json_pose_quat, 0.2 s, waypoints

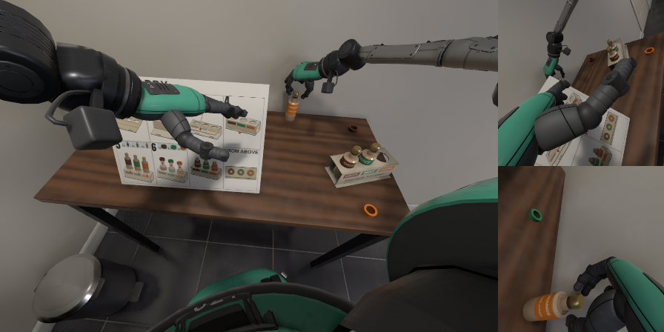R 658 -387 120, 33 -15 -93, 69 71 13, 35, tips 15 21 125, 24 70 126, 7 71 125, -10 40 66, -21 39 60. L 368 -14 240, 5 -12 -99, -38 91 -14, 82, tips 116 -44 45, 27 -143 97, 3 -139 116, -7 -127 114, -17 -39 55. Base. Camera 120 -23 487, 57 -20 -80, -29 -96 3
{"right": {"position": [0.658, -0.387, 0.120], "rotation": [0.185, 0.381, 0.906, -0.006], "gripper": 0.035, "thumb": [0.015, 0.021, 0.125], "index": [0.024, 0.070, 0.126], "middle": [0.007, 0.071, 0.125], "ring": [-0.010, 0.040, 0.066], "little": [-0.021, 0.039, 0.060]}, "left": {"position": [0.368, -0.014, 0.240], "rotation": [0.015, -0.196, 0.978, -0.066], "gripper": 0.082, "thumb": [0.116, -0.044, 0.045], "index": [0.027, -0.143, 0.097], "middle": [0.003, -0.139, 0.116], "ring": [-0.007, -0.127, 0.114], "little": [-0.017, -0.039, 0.055]}, "base": [0.000, 0.000, 0.000]}

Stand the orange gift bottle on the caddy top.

{"right": {"position": [0.657, -0.387, 0.121], "rotation": [0.182, 0.381, 0.906, -0.007], "gripper": 0.025, "thumb": [0.015, 0.026, 0.125], "index": [0.024, 0.064, 0.126], "middle": [0.007, 0.066, 0.125]}, "left": {"position": [0.368, -0.015, 0.240], "gripper": 0.081, "middle": [-0.001, -0.139, 0.117], "ring": [-0.003, -0.127, 0.113]}}
